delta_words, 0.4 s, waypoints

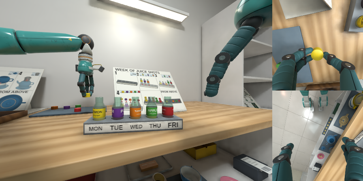R 188 -4 112, 0 100 0, -70 0 72, 126, tips 0 -75 146, 12 74 147, -12 74 147. L -236 13 428, 0 100 2, 13 2 -99, 24, tips 0 22 145, 12 -20 146, -12 -19 147. Base. Head 46 0. Camera 125, 0 0 100, 100 0 0

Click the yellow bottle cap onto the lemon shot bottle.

R away 1 tipaway 0 L right 76 up 22 near 91 tipnear 1 close 15t500491497i500507498m500507498 B500500500
